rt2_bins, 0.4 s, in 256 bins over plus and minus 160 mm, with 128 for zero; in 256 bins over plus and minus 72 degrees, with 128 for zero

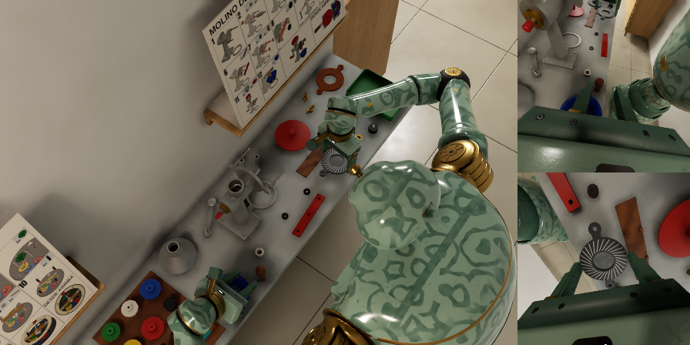R 398 -256 854, -2 5 -100, 99 -15 -3, 83. L 366 182 934, -1 -79 -61, -100 1 0, 39. Base. Camera -12 465 2315, 34 -34 -88, -79 -61 -7

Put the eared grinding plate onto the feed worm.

0 133 133 132 136 132 101 86 128 128 128 128 128 128 165 128 128 128
